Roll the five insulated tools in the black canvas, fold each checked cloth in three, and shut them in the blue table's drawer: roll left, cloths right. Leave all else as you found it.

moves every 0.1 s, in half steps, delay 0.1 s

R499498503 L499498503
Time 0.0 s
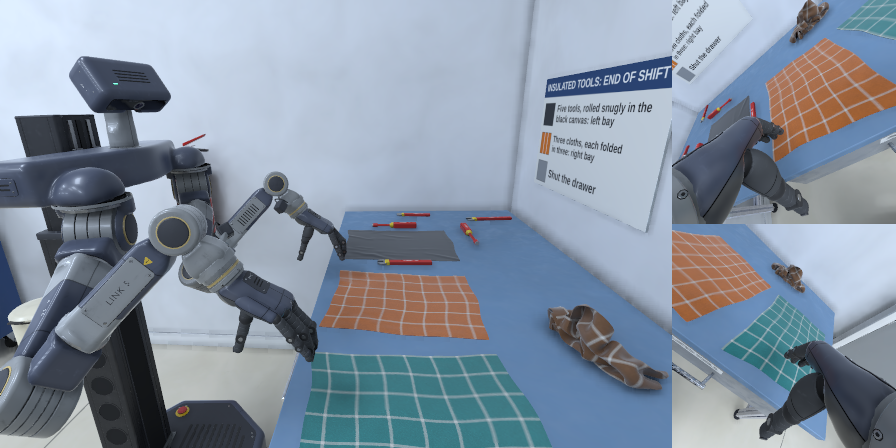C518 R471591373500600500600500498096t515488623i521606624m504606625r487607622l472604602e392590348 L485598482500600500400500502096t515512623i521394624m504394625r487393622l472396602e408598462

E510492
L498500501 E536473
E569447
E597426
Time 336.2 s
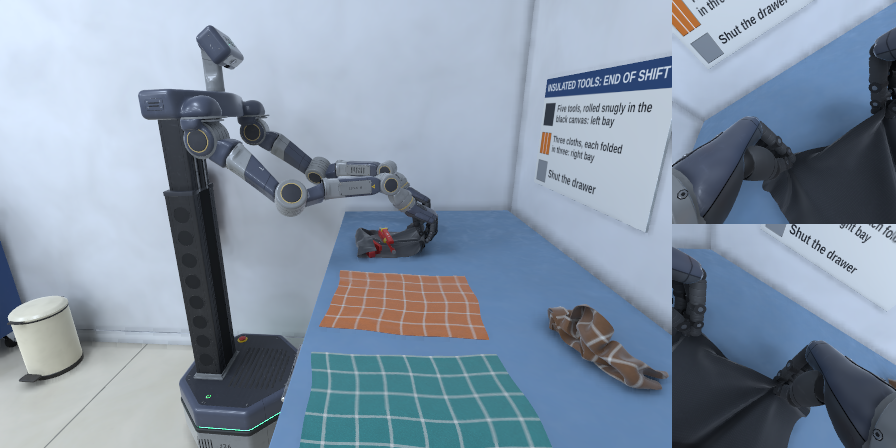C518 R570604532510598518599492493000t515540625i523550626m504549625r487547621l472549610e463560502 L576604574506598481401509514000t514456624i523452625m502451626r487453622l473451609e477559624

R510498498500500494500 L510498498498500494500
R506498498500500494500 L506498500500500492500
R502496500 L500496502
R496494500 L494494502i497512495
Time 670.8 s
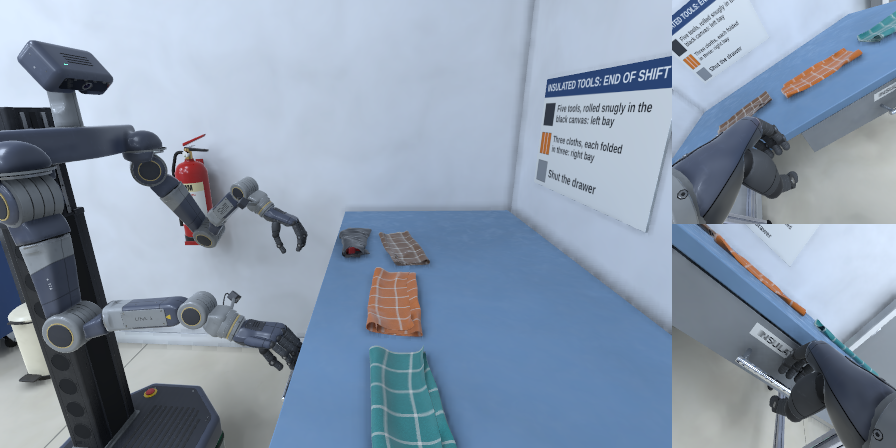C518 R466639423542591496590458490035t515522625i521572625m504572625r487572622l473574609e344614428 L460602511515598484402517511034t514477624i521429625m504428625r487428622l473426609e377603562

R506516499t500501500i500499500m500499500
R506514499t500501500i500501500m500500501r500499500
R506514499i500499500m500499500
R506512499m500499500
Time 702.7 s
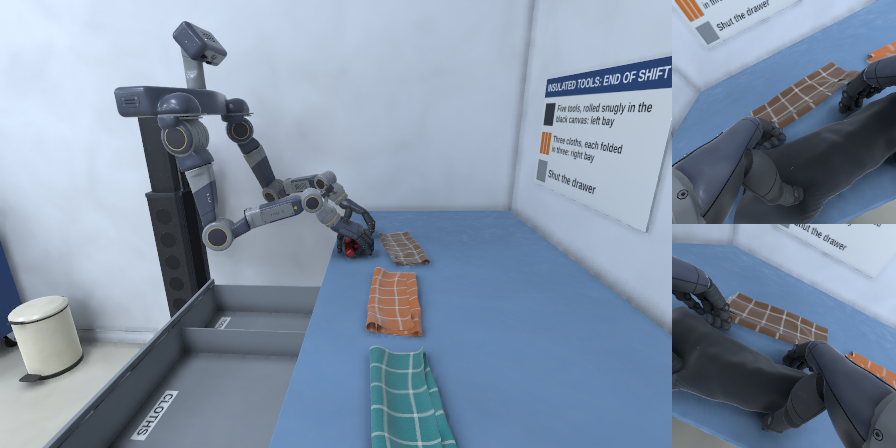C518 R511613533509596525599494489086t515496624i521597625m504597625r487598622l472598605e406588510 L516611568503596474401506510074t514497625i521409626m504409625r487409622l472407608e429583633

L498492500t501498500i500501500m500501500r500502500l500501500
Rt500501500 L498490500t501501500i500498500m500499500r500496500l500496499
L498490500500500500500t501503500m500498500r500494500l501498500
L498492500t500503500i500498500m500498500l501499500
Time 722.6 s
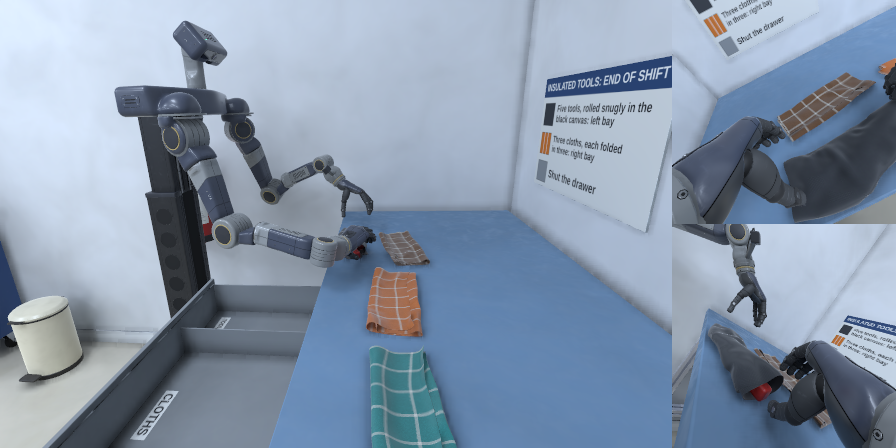C518 R514607519535572560540431560048t515515625i521578626m504579625r488579622l472581609e419582500 L515596584506596473401509511085t515503625i521404626m504404625r487403622l472403606e425583638

Rt500500499
L498498500500500500500l500499500
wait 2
R498498502
R498498504
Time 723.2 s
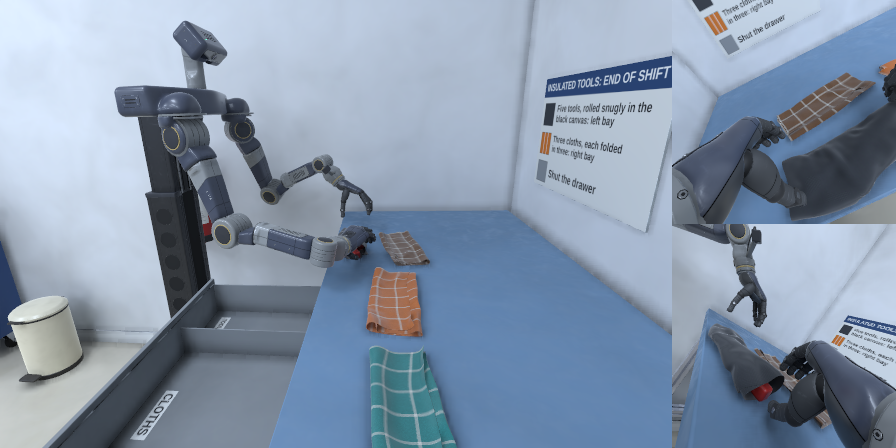C518 R514607519535572560540431560049t515515624i521578626m504579625r488579622l472581609e419582500 L514596583506596473401509510085t515504625i521404626m504404625r487403622l472404606e425583638

R497498508
R497498510
R497498510
R497498512
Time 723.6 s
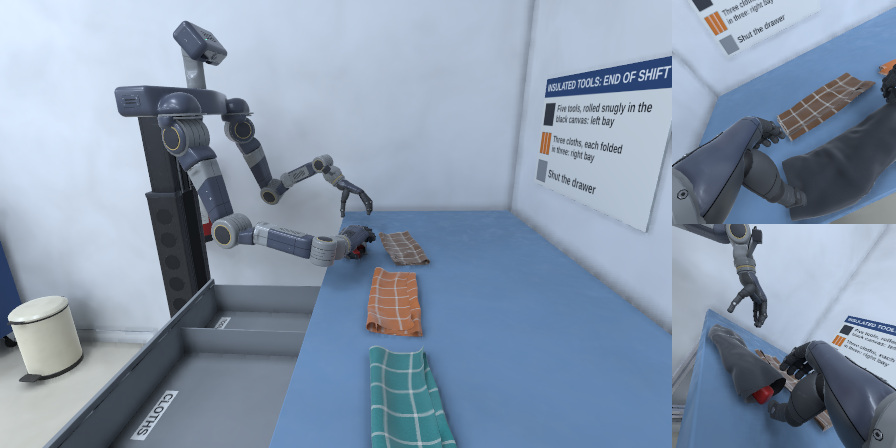C518 R514607520535572560540431560049t515515624i521578626m504579625r488579622l472581609e418583500 L514596583506596473401509510085t515504625i521404626m504404625r487403622l472404606e425583638

R497498514
R497498514
R497498512
R497498512
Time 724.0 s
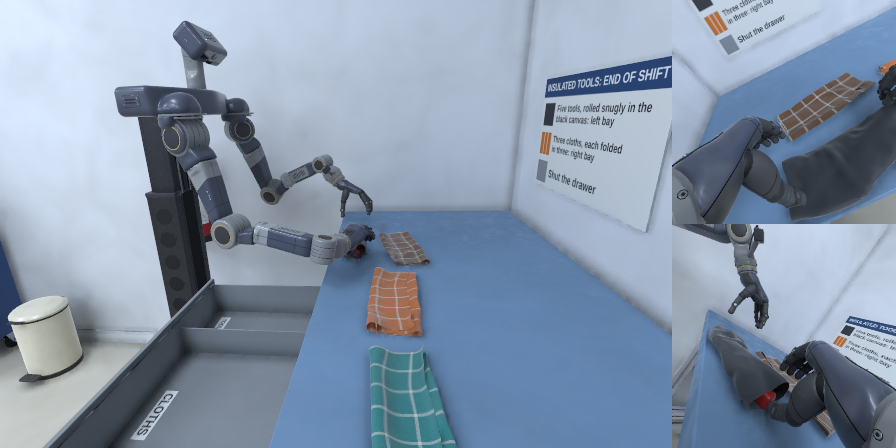C518 R514607523535572560540431560049t515515624i521578626m504579625r488579622l472581609e418583502 L514596583506596473401509510085t515504625i521404626m504404625r487403622l472404606e425583638

R497498514t500501501
R497498514
R497498512
R497498510
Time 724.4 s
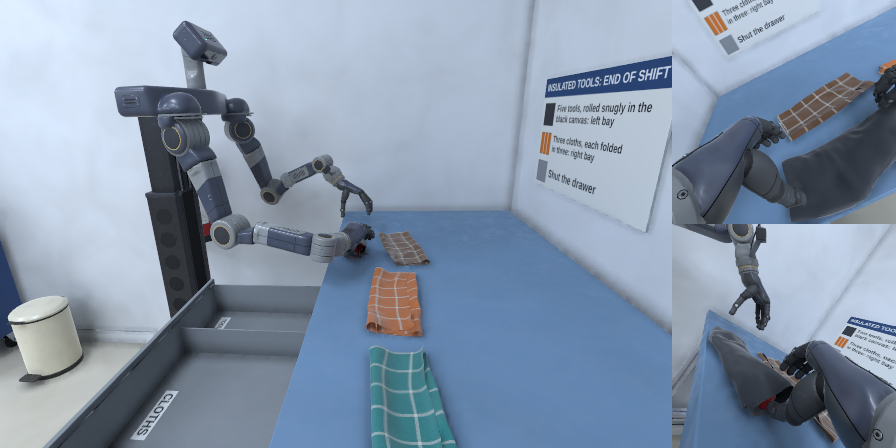C518 R514606526535572560540431560049t515515625i521578626m504579625r488579622l472581609e417584503 L514596583506596473401509510085t515504625i521404626m504404625r487403622l472404606e425583638

hold
R498498504t501501500
hold
hold
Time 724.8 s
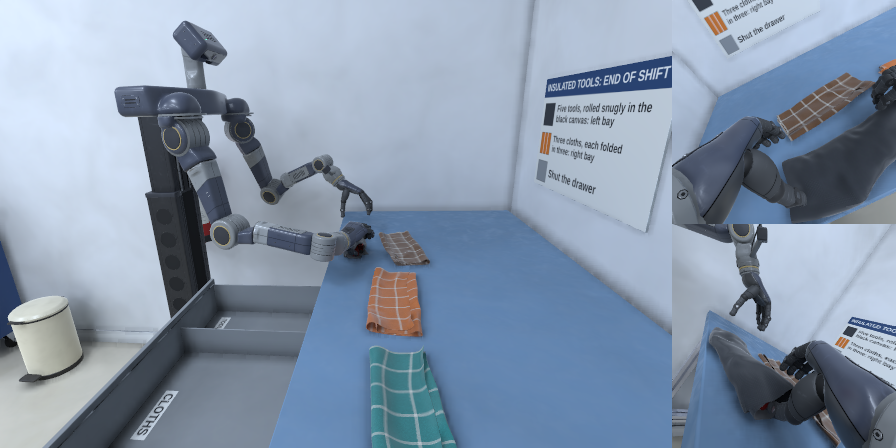C518 R514606527535572560540431560049t515515625i521578626m504579625r488579622l472581609e416584503 L514596583506596473401509510085t515504625i521404626m504404625r487403622l472404606e425583638

Rt501502499
hold
Rt501501499
R498498498
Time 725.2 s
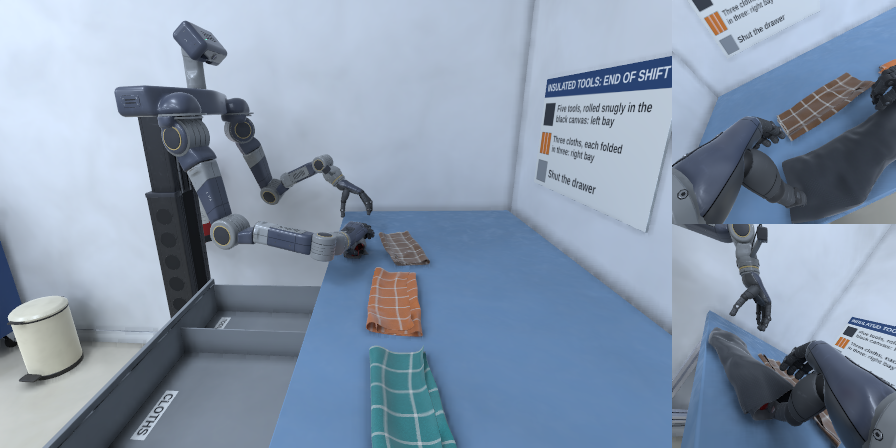C518 R514606527535572560540431560048t515516624i521578626m504579625r488579622l472581609e416584503 L514596583506596473401509510085t515504625i521404626m504404625r487403622l472404606e425583638

R497498494t501500500i500501500m500501500r500501500l500501500
R499498486t500499500
R500496482t499498501i500502500r500502500l500501500
R498494480m500501500l500501500
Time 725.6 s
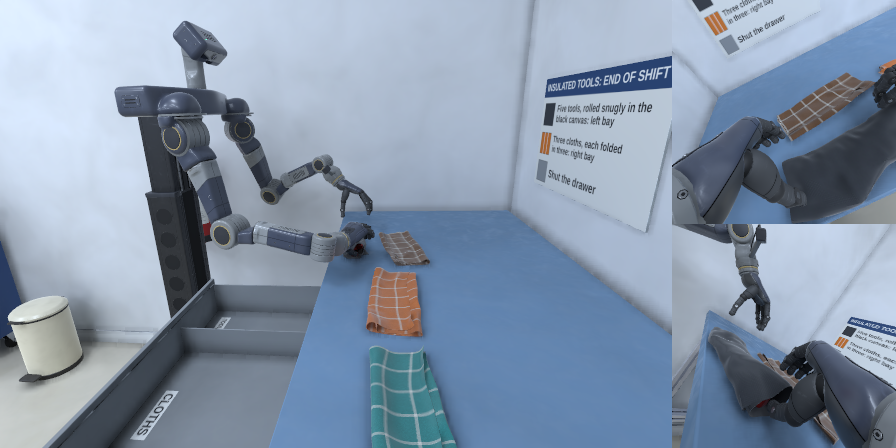C518 R514606525535572560540431560049t516515624i521579625m504580625r488580622l472582609e417584503 L514596583506596473401509510085t515504625i521404626m504404625r487403622l472404606e425583638

R498492480t500498500m500501500l500501500 Li500499500m500499500l500498499
R498486484497510506500t500497500i500503500m500503500r500503500l500503500 L498500498500498500500
R497482492493520515500t500498500i500501500m500501500r500501500l500501500 L495500494t500501500m500499500r500499500
R494480497492524517500t500495500i500505500m500505500r500505500l501502500 L493498493500498502500
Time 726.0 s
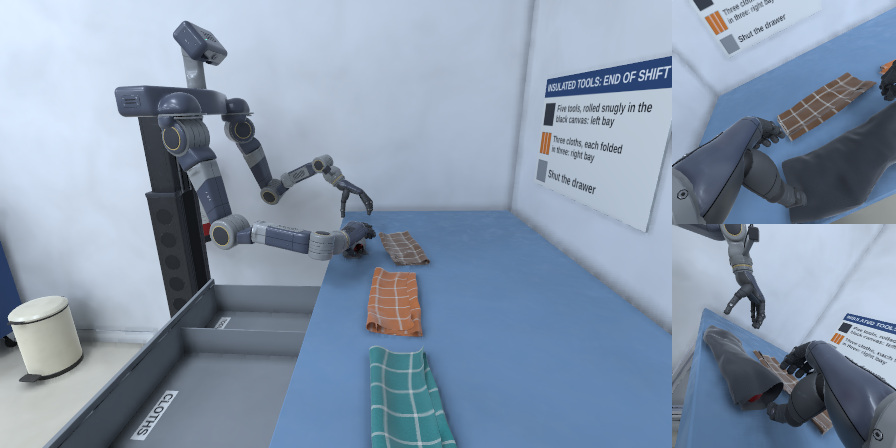C518 R514604521535574557546433559055t515512624i521582626m504582625r488582622l472585609e417584502 L514596583506596473401509509086t515504625i521403626m504403625r487403622l473404606e425583637

R494476499490526517500t500498500i500502500m500502500r500502500l500501500 L493498491500498502500i500499500m500499500r500499500
R496476500490526517500t500494500i500506500m500506500r500506500l500506499 L493498491500496502500
R496478500490526517500t500498500i500501500m500502500r500502500l500503500 L493500489m500499500r500499500l500498499
R496480500492526517500t500494500i500505500m500506500r500506500l500502500 L495500486500498500500
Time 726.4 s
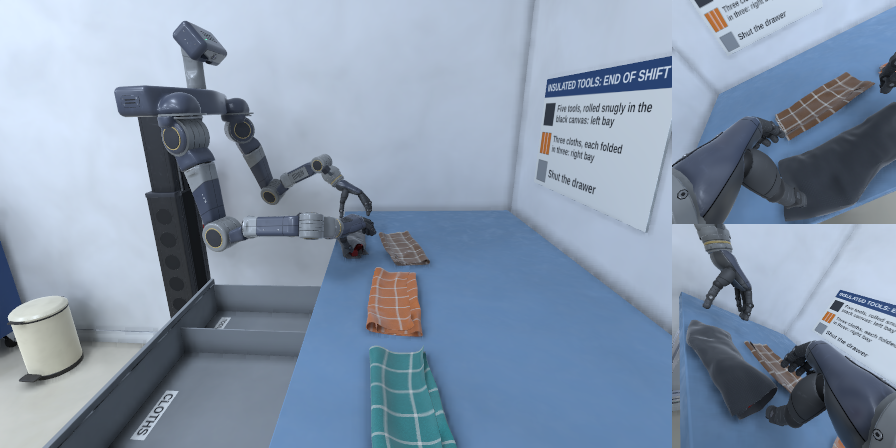C518 R513600520534583544565445552064t515507625i521587626m504586625r488587622l473589609e410586505 L513596581505596473401507507088t515505625i521402626m504402625r487402622l473403606e426583637

R496484502496526519500t500498500i500502500m500502500r500502500l500501500 L495498488500498500500
R497488508498526520500t500495500i500505500m500505500r500505500l500505498 L495498488
R497488512500526520500t500498500i500502500m500502500r500502500l500503499 L495498488500498502500t500501500l499498499
R497488514500526520500t500495500i500505500m500505500r500504500l499505498 L495500488
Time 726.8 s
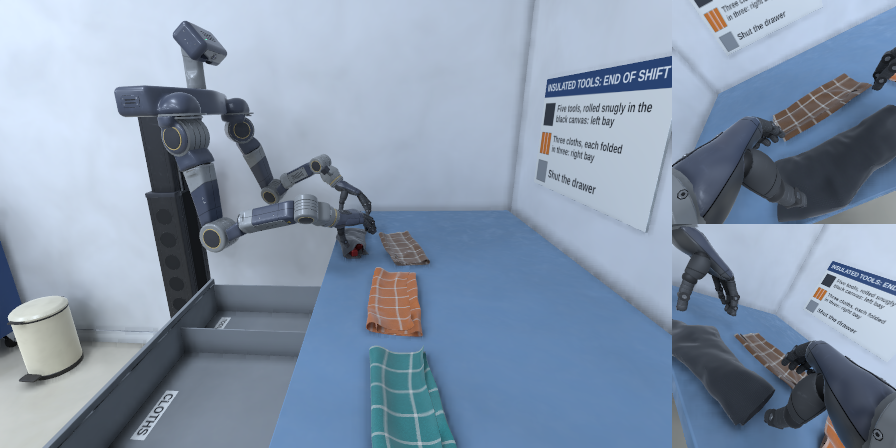C518 R512597521529589535582458539073t515503625i521591626m504591625r487592622l473592608e407587507 L512596578505596474400507506088t515505625i521402626m504402625r487401622l473403606e426583636

R496488519500526520500t500498500i500503500m500502500r500502500l499503499 L495500488
R496490522500526520500t500496500i500504500m500504500r500504500l500504498 L495500488500498500500e508496503
R497490526500526520500l500503499 L495498488i500499500m500499500r500499500l500497499
R497490528500526520500t500496500i500504500m500504500r500504500l500504498 L495498488500498500500
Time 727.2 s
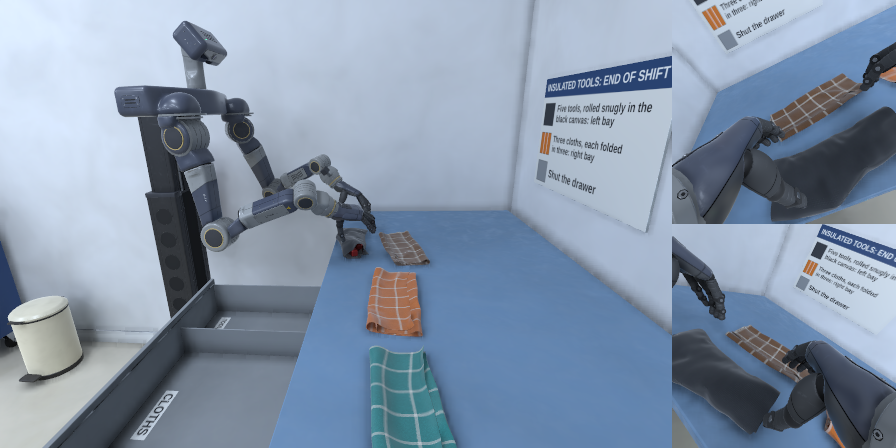C518 R512595525521593530593472521082t515498625i521595626m504595625r487596622l473595607e407588509 L512596575505596474400506505089t515506625i521401626m504402625r487401622l472403606e428582636

R497492530500526520500i500502500e520494498 L495498486
R499494530500524518500t500497500i500503500m500503500r500503500l500503499 L497498488
R499496526500520516500 L497498488500498500500
R496498522499514512500t500498500m500502500r500502500l500501500 L497498490
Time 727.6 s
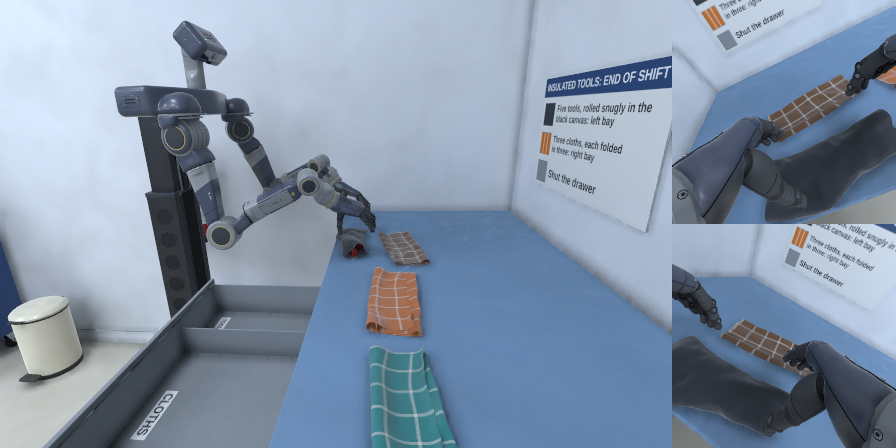C518 R511594531513596527599486503090t515494625i521599626m504599625r487599622l472600605e410587509 L511596573505596474400506504090t515506625i521400626m504401625r487400622l472401605e429582635

R498498516499510508500 L497498494
R497498508500506504500
hold
R498498500
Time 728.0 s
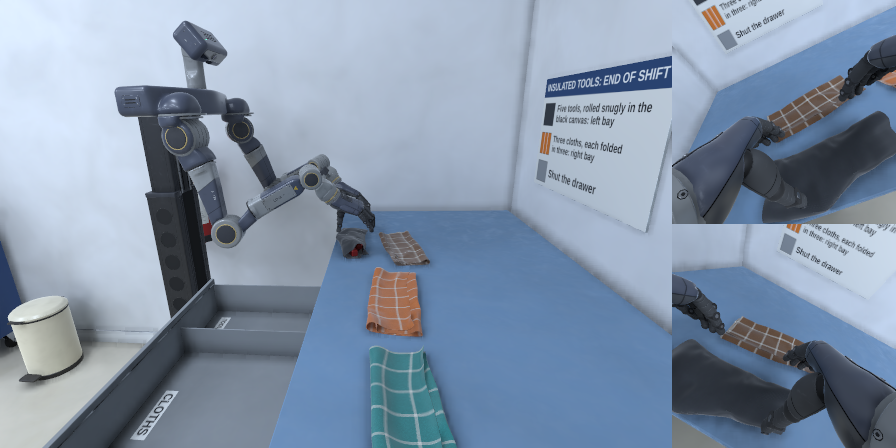C518 R511594534510596526600491497092t515493624i521600626m504600625r487601622l472600605e413586510 L511596572505596474400506503090t515506625i521400626m504401625r487400622l472401605e430582634

hold
L498500500i500501500l500499500
R498502500 L498504498500500502500t500497501m500501500l499500500
R498508500500502500500i500501500 L498508498500502502500t500500499
R496514500500504502500 L498512498t500499500r500502500l500501500
R496518500m500501500l500501500 L498520496500504502500t500502500r500500499l500501501
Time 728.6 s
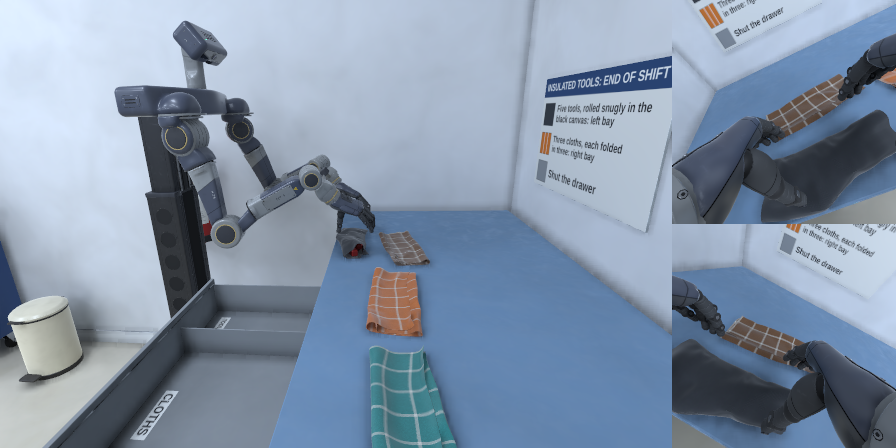C518 R511595534510596526600491496092t515493625i521600626m504600625r487601622l472600605e412586510 L511597571504596474400505504088t515504625i521402626m504401625r487400622l472402606e430582634

R496524500500504502500 L497524494500506504500t500499500r500503500
R496528500500506502500r500501500 L497528494500506504500t500493501i500503501m500502500r500505500l500501500
R496528500500506502500 L500528496500506504500t500497500i500504500m500505500
R496526500500506502500 L500524496500504504500t500498499
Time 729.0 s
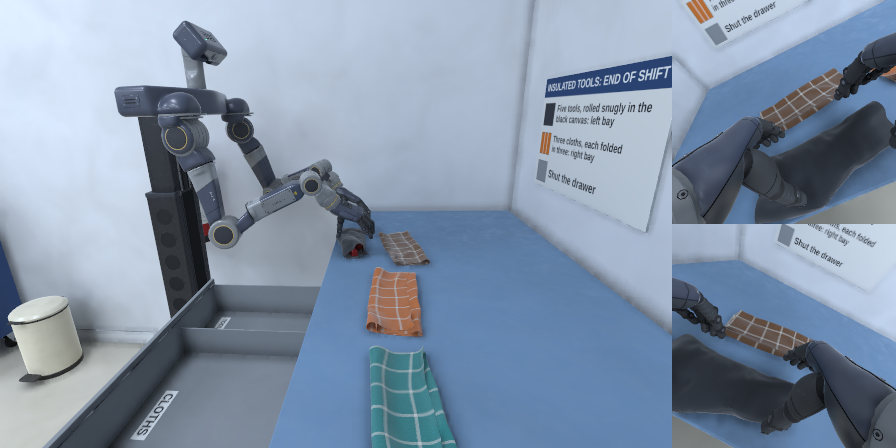C518 R511600534509596526599493493093t515493625i521601626m504601625r487601622l473600605e410587510 L511602570500597474400503508085t515502625i521402626m504402625r487404622l472404607e429582634

R496524500 L500520498500504502500i500502499
R498520500 L498518498t500499500i500499500
R498518500 L498516500i500501500l500502501
R498520500 L498514500i500501500
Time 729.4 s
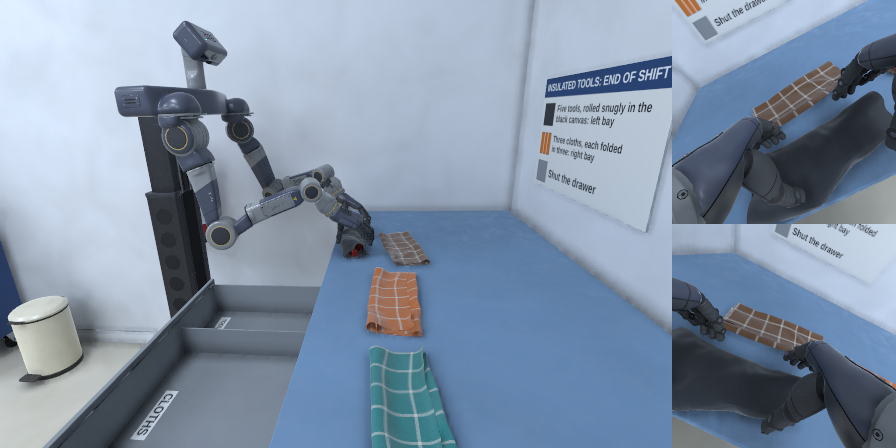C518 R510605534509596526599494490093t515493625i521601626m504601625r487602622l473600605e408587511 L511607570498597474401500511079t515500624i521406626m504406625r487406622l473405607e428583634

R498520500 L498514500
R498518500 L500514500
R498516500 L500512500
R498514500500500502500 L500510500t500500499l500499500
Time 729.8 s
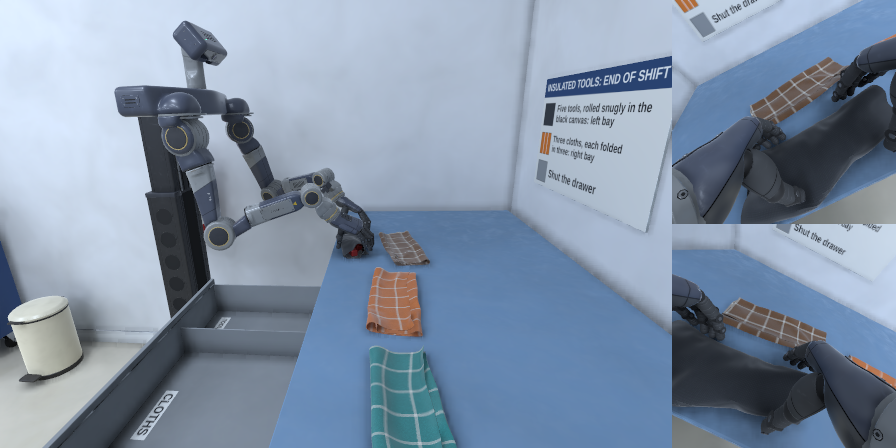C518 R510610534509596526599494490093t515493625i521601626m504601625r487602622l473600605e406588511 L511610570498597474401500511079t515500625i521407626m504406625r487406622l473407608e427583633

R498510500 L500508500
R500508500 L500506500t500499500i500501500m500501500r500504500l500502501
R500506500 Lt500492501i500505500m500504500r500507500l500505502
R498504500 L500504500t499491501i500505500
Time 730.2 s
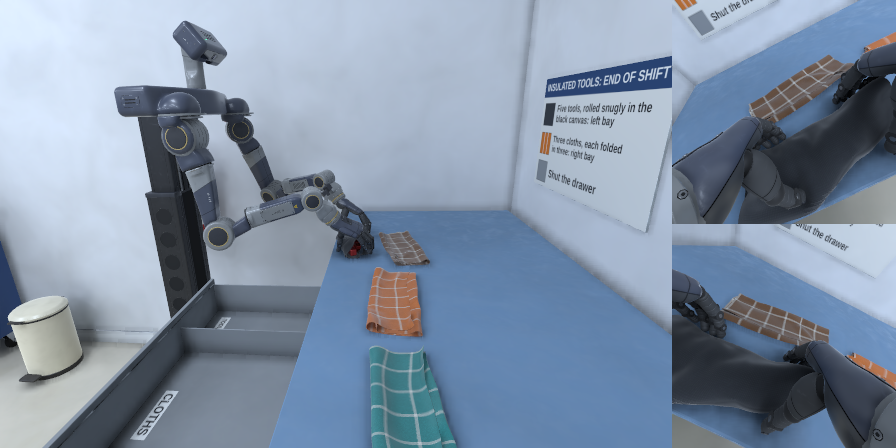C518 R510613534508596526599495490093t515493625i521601626m504601625r487602622l473600605e406588511 L511612570498597474401500511080t516501624i521407626m504407625r487407622l473407608e427583633

Lt499494501i500503500r500504500l500503501
Lr500504500l500503500
Lm500501500
Lt499497500
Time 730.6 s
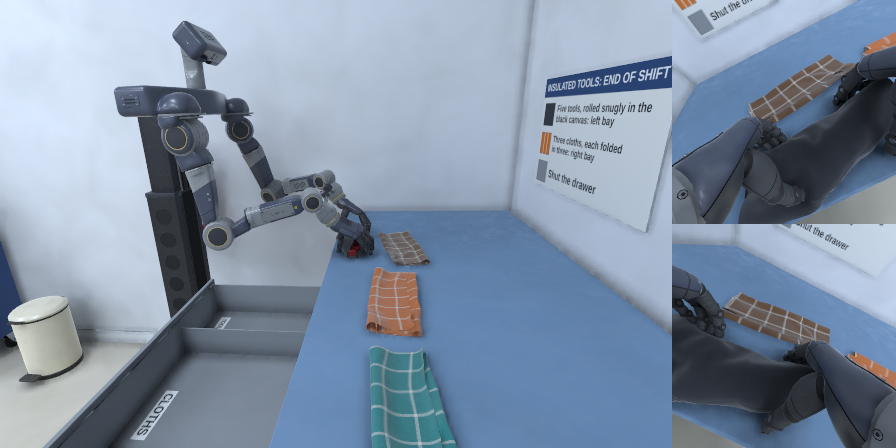C518 R510613534508596526599495490093t515493625i521601626m504601625r487602622l473600605e406588511 L512612570497597474401500511074t516499625i521411626m504410625r487412622l473412610e427583633

hold
Lt499497500i500499500
L498502500
L498500500500498502500t499498500m500499500r500501500l500499500
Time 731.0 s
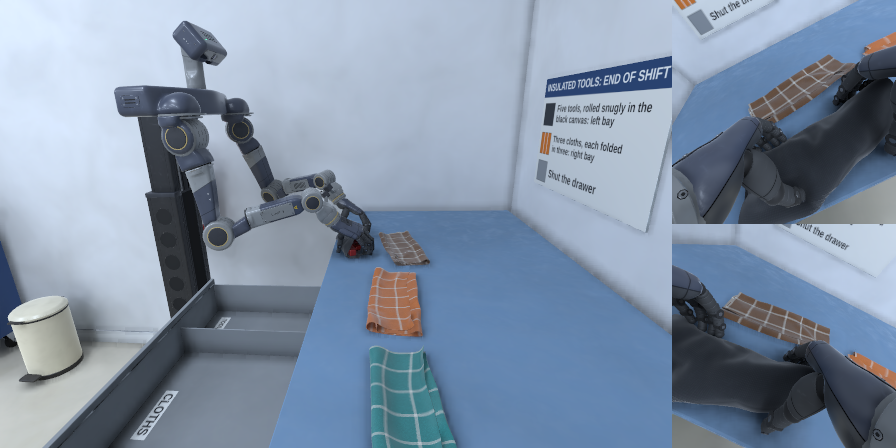C518 R510613534508596526599495490093t515493625i521601626m504601625r487602622l473600605e406588511 L512612570497597474401500511074t516500624i521411626m504411625r487413622l473413609e427583633

L498498500501498506500t499499500i500498500m500498500r500498500l500497500
L498494500501500508500t500501500i500495500m500495500r500493500l500495499
L498492500501500510500t500502500i500495500m500495500r500492500l500493498
L498492500501500510500t500503500i500496500m500496500r500494500l500494497
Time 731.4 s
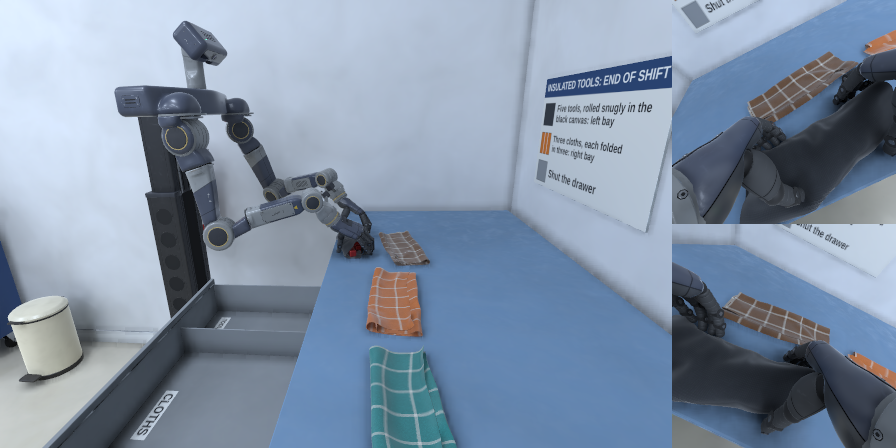C518 R510613534508596526599495490093t515493625i521601626m504601625r487602622l473600605e406588511 L511611570492596475401495510078t515500624i521407626m504407625r487409622l472409608e429582634

L498494498501500510500r500497500l500496498
L498496498501500508500t500503500i500497500m500497500r500496500l500496498
L496498500r500497500l500497499
L494498501t500503500i500497500m500496500r500496500l500497499
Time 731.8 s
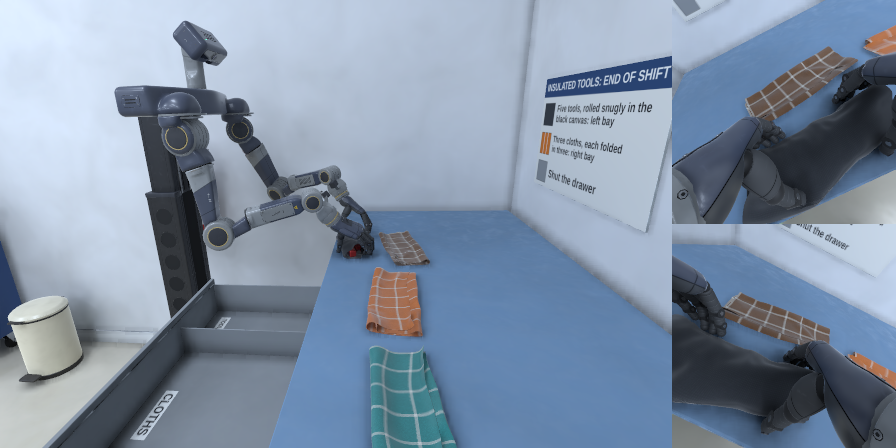C518 R510613534508596526599495490093t515493625i521601626m504601625r487602622l473600605e406588511 L511611570486596475401488510086t515504624i521403626m504403625r487403622l472402606e434580634

L492498501i500498500
L490498501500500498500t500504500i500496500m500496500r500496500l500498499
L490498501l500498499
L490500501500500498500t500503499i500497499m500496499r500496500l500497498
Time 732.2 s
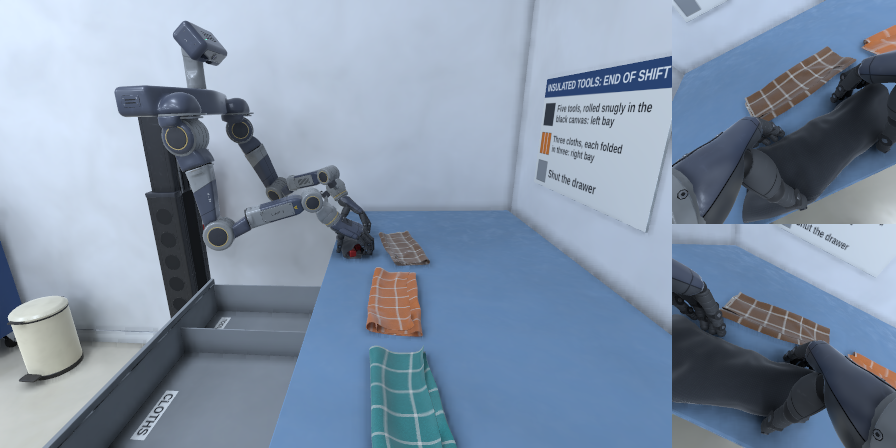C518 R510613534508596526599495490093t515493625i521601626m504601625r487602622l473600605e406588511 L510610570486596475401489510095t515508624i521398625m504399626r487398622l472399604e432581634

L492500501m500497500e497500506
L492498501500500498500t500503499i500497499m500496500r500497500l500497498
L492498501500500496500m500498500l499496498
L492500501499500494500
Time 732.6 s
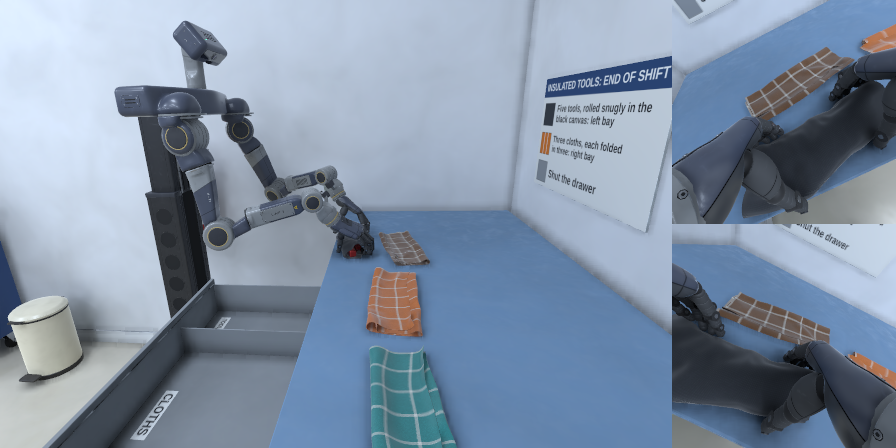C518 R510613534508596526599495490093t515493625i521601626m504601625r487602622l473600605e406588511 L508610570488596475401490510096t515511623i521395624m504394625r487394622l473399604e431581634

L494502501499500490500
L494504501499500488500
L492508501499500488500
L494506501499500488500
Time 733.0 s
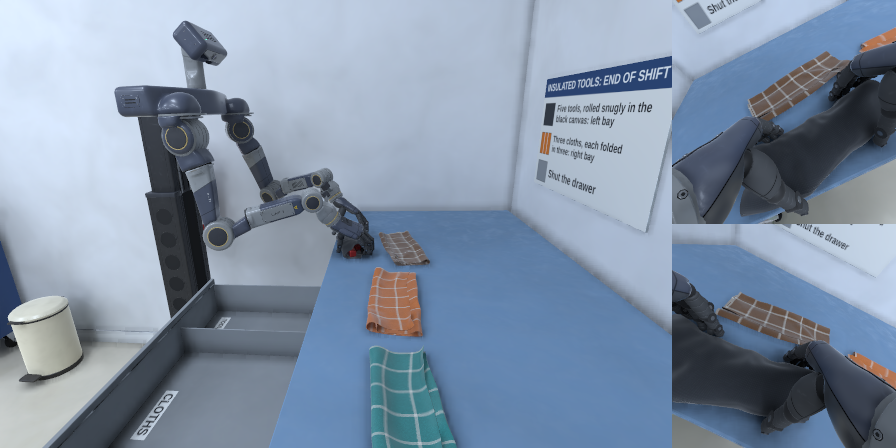C518 R510613534508596526599495490093t515493625i521601626m504601625r487602622l473600605e406588511 L507611570495597474401497510096t515512623i521394624m504394625r487394622l472396602e426584634

L496506500499500490500
L496506500499500492500
hold
L498502500500500498500
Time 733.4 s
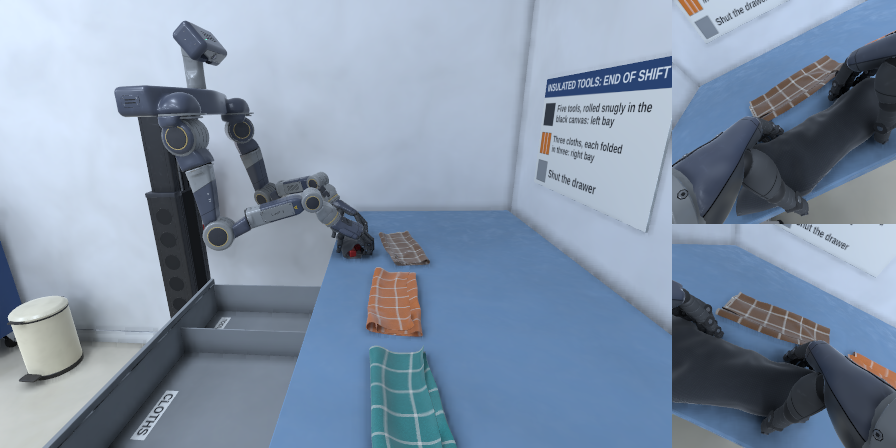C518 R510613534508596526599495490093t515493625i521601626m504601625r487602622l473600605e406588511 L507613570501596474401504510096t515512623i521394624m504394625r487394622l472396602e420586632

L498500500
hold
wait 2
L500500500t500498501i500502501m500502500r500502500l500501501
L502500500t500496501i500504501m500504500r500504500l500503502
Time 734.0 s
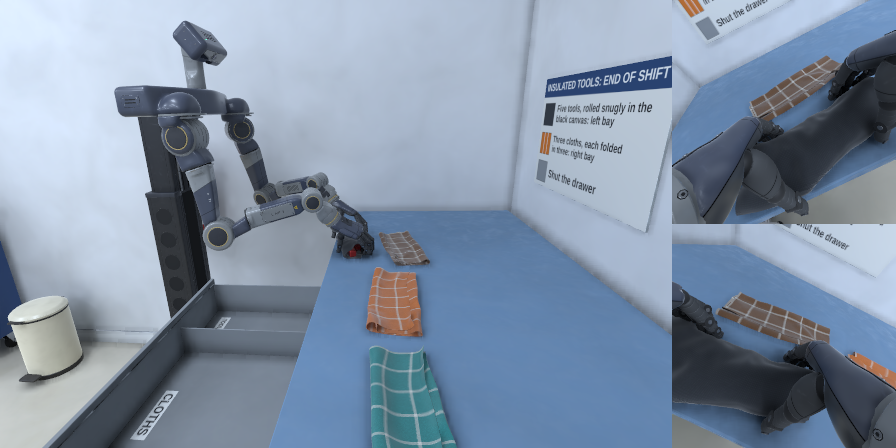C518 R510613534508596526599495490093t515493625i521601626m504601625r487602622l473600605e406588511 L507613570502596474401505510096t515512623i521394624m504394625r487394622l472396602e419586632

L504498500
L504500500t500497501i500503500m500504500r500503500
Lt500496501i500498499m500501500r500505500l500504502
L502500498t500491502i500499500m500502500
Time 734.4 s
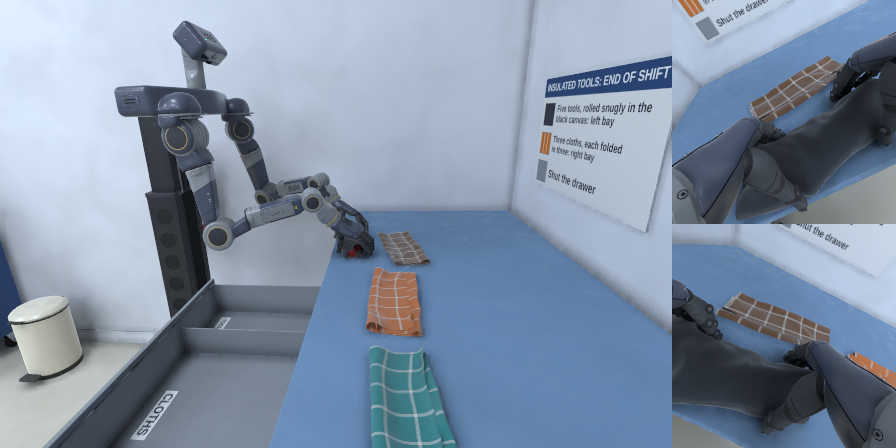C518 R510613534508596526599495490093t515493625i521601626m504601625r487602622l473600605e406588511 L508613570502596473401505510092t515508624i521402626m504399625r487399622l472399604e420586632

L504498498t500486503i500502501m500503501
L504498500t500486502i500504501m500504501r500502500
L504498502
L504500502m500502500
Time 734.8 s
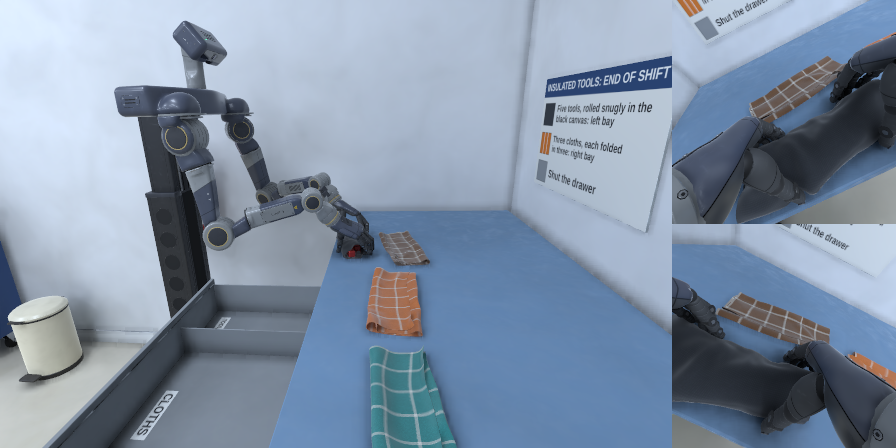C518 R510613534508596526599495490093t515493625i521601626m504601625r487602622l473600605e406588511 L509613570502596473401505510085t514501626i521401626m504401626r487401622l472402606e421585633

L504500500
L504500500l500501500
L504500500
hold
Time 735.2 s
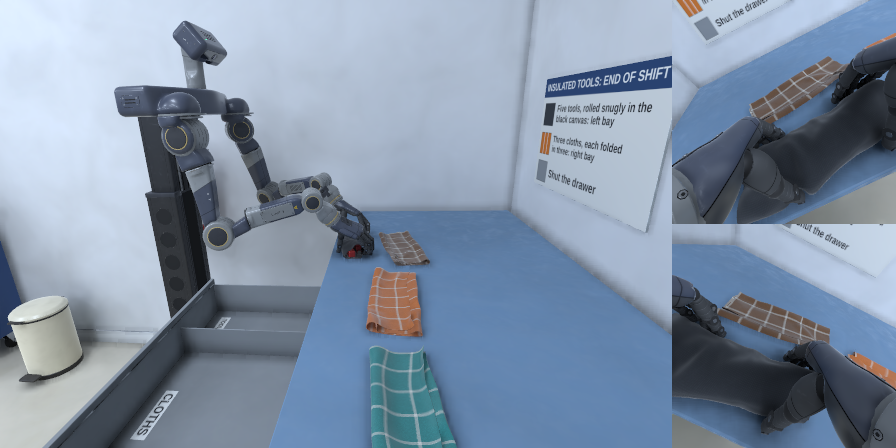C518 R510613534508596526599495490093t515493625i521601626m504601625r487602622l473600605e406588511 L510613570502596473401505510085t514501626i521401626m504402626r487402622l472403606e422585633

L504498500
L504498500
L504500500
L504500500
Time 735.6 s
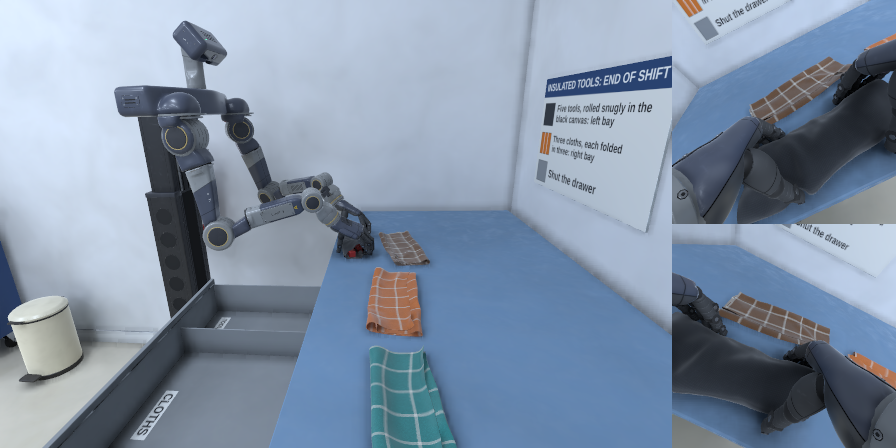C518 R510613534508596526599495490093t515493625i521601626m504601625r487602622l473600605e406588511 L511613570502596474401505510085t514501626i521401626m504402626r487402622l472403606e423585633

hold
L502500500
L504500500
L504498500
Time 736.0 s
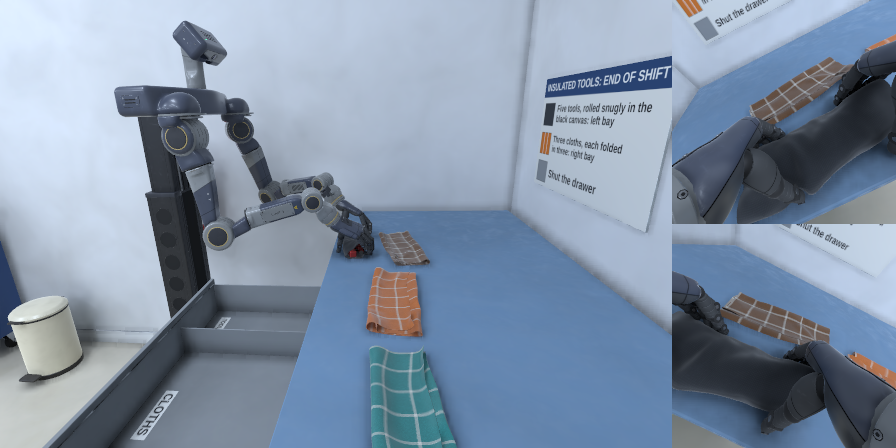C518 R510613534508596526599495490093t515493625i521601626m504601625r487602622l473600605e406588511 L512613570502596473401505511085t514501626i521401626m504402626r487402622l472403606e424584633

L504498500
hold
L502498500500500498500
L504498500
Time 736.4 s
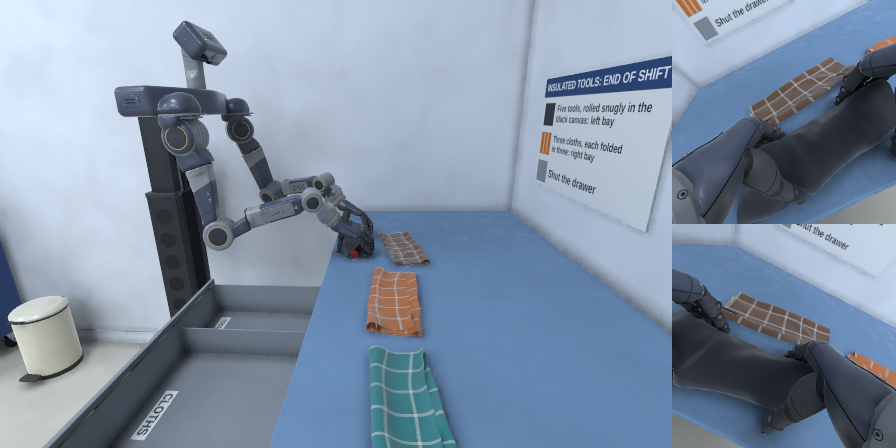C518 R510613534508596526599495490093t515493625i521601626m504601625r487602622l473600605e406588511 L513613569502596473401505511085t514501626i521401626m504402626r487401622l472403606e425584633

hold
hold
L498500500
hold
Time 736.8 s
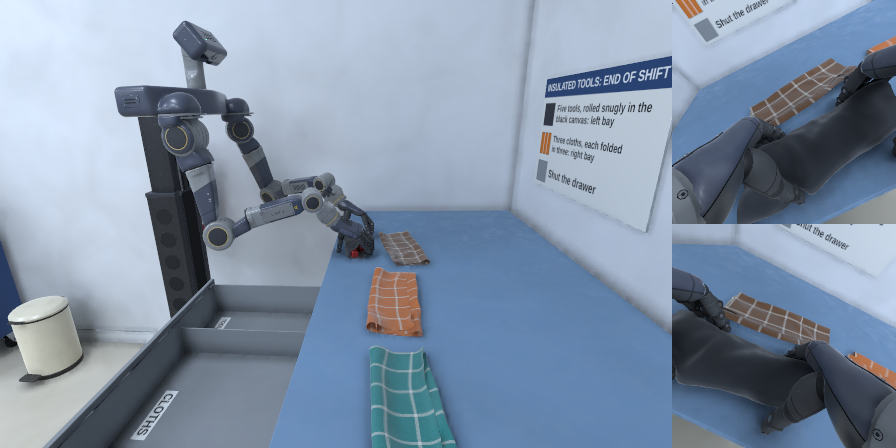C518 R510613534508596526599495490093t515493625i521601626m504601625r487602622l473600605e406588511 L514613569502596473401505511085t514501626i521401626m504402626r487401622l472403606e426584633

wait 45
Rt500499500i500501500m500501500
R500498498
hold
hold
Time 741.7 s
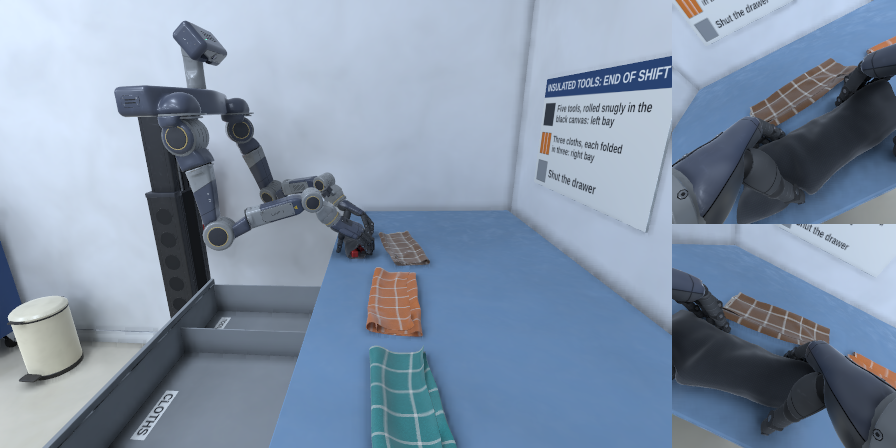C518 R510613534508596526599495490095t514492624i521602625m504602625r487602622l473600605e406588511 L514613569502596473401505511085t514501626i521401626m504402626r487401622l472403606e426584633

R500498500r500501499l499502499
hold
R500498500r500501500
R500498500
R500498500t501499500m500501500
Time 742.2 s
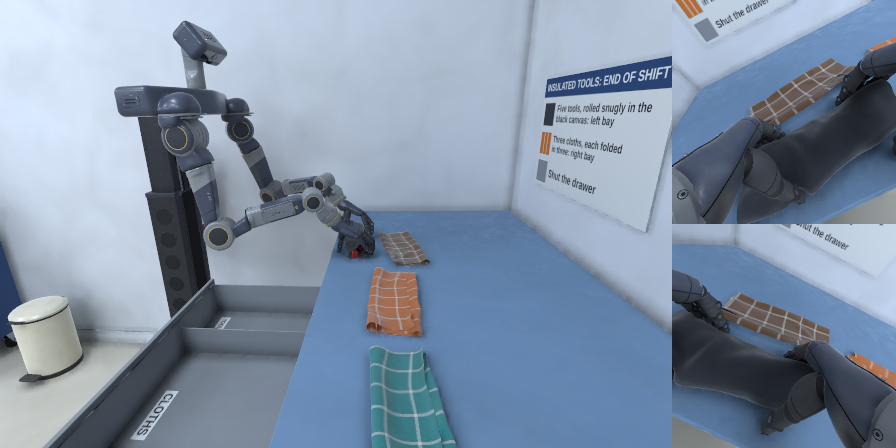C518 R511613534508596526599495490095t514492624i521602625m504602625r487603622l472600604e406588511 L514613569502596473401505511085t514501626i521401626m504402626r487401622l472403606e426584633

R502498500
hold
R500498500
R500498500i500501500r500501500l500502499
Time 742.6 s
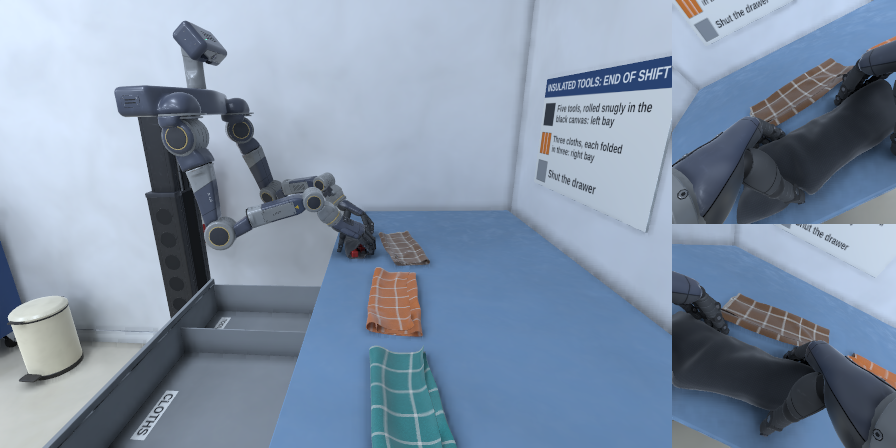C518 R511613534508596526599495490096t515491624i521602625m504603625r487603622l472600604e407588511 L514613569502596473401505511085t514501626i521401626m504402626r487401622l472403606e426584633

R500496500 Lt501491501i500504501
R500496500 Lt501492501l501502501
R500496500 Lt501494501i500503501m500501500r500501500
R502498500t500499500m500501500 Lt501500500i500501500m500499500r500499500l500499500
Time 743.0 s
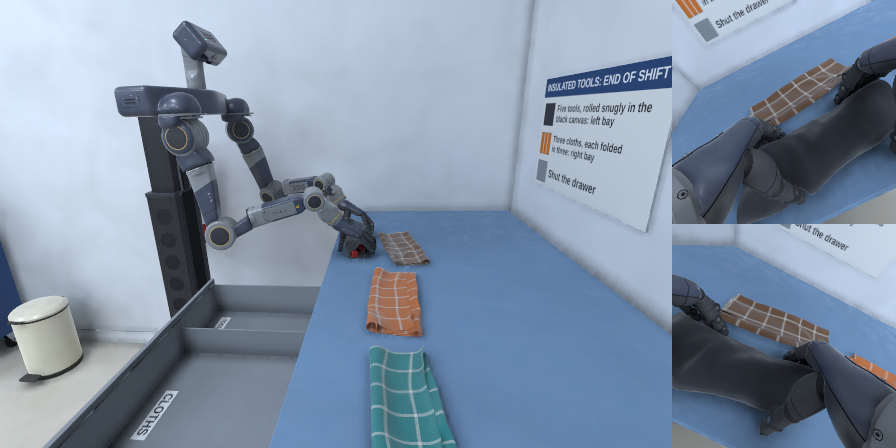C518 R512613534508596526599495490096t515491624i521602626m504603625r487604622l472602603e407587511 L514613569502596473401505511085t514501626i521401626m504402626r487401622l473404606e426584633

R502498500 Lt501508498i500495498m500494499r500494500l500494498
R500496500t500501500m500499500l500499500 Lt500507499i500496499m500496500r500496500
R500492500500500496500t500504501i500501500r500499500 Lt500510498i500491497m500494500r500494500l500494497
R500488500499500490500t500508502i500498500m500497500r500497500l500498501 Lt500505499i500493498
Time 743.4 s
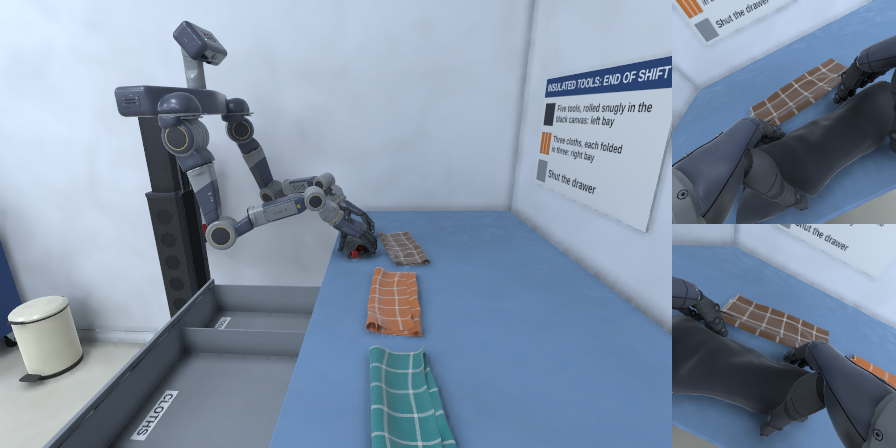C518 R512612534508596526599494490096t515491624i521602626m504603625r487604622l472601604e408587511 L514613570502596473401505511095t515508624i521400626m504397625r487397622l473400605e426584633

R498482502499500486500t500501500i500501500m500499500l500499501 Ll499496498
R498472502498500484500t500507502i500498501m500497501r500496500l500498502
R500468502498500484500t500500499i500497500m500497500l500501500
R500468502498500482500t500502501m500498500r500496500l500497502
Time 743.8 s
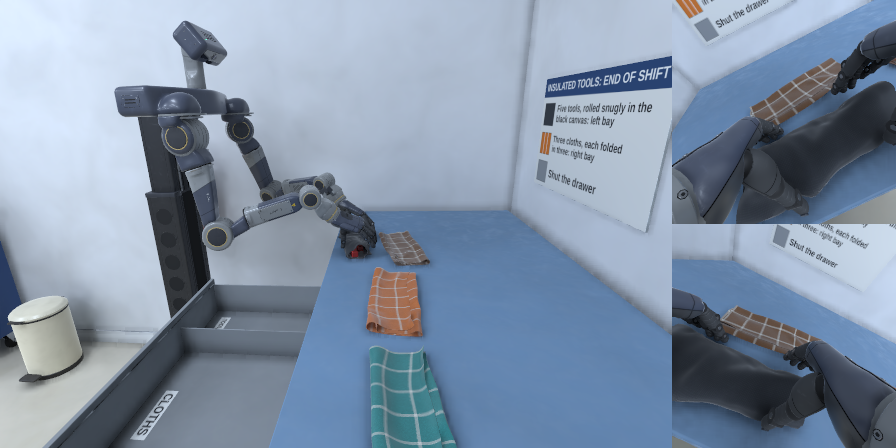C518 R513607534518595525598484490088t515497626i521601626m504600626r487599622l472599605e405588511 L514613569502596473401505511096t515512623i521394624m504394626r487393622l472396602e426584633

R498472502498500482500t500507501i500496501m500498500
R496484502498500484500t500499499i500503498m500496500r500497500l500496502 L498498500500500502500t500499500i500501500m500501499r500501500
R494492503499500488500i500499498m500495500r500497500 L498498500500500504500
R490496503499500490500t500496498m500495500r500496500l500498501 L500496500500500504500t500498501i500502501m500502500r500502500l500501501
